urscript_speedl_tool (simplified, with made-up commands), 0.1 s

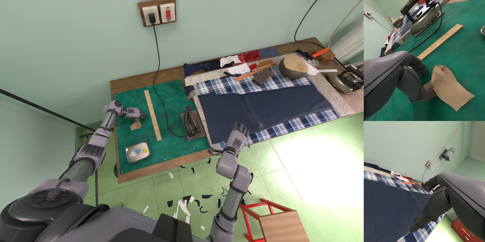R 270 638 177, 28 84 47, 46 -55 70, 96, tips 15 -12 123, 26 105 124, 5 106 125, -16 106 122, -40 102 103. L -330 868 349, 3 100 0, -97 3 -25, 49, tips 15 -12 124, 23 -77 125, 5 -76 125, -13 -76 121, -34 -77 109. Base. Camera 883, 0 93 36, 100 0 0

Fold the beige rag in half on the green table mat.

right: speedl(in_tool([0.000, 0.000, 0.000, 0.00, 0.00, 0.00]), a=5)
right: rq_move(0)
right: set_thumb([0.000, 0.000, 0.000])
right: set_index([0.000, 0.000, 0.000])
right: set_middle([0.000, 0.000, 0.000])
right: set_ring([0.000, 0.000, 0.000])
right: set_little([0.000, 0.000, 0.000])
left: speedl(in_tool([-0.006, -0.001, 0.001, 0.00, 0.00, 0.00]), a=5)
left: rq_move(147)
left: set_thumb([0.005, -0.011, -0.002])
left: set_index([0.000, 0.000, 0.000])
left: set_middle([0.000, 0.000, 0.000])
left: set_ring([0.000, 0.000, 0.000])
left: set_little([0.000, 0.000, 0.000])
set_base([0.000, 0.000, 0.00])
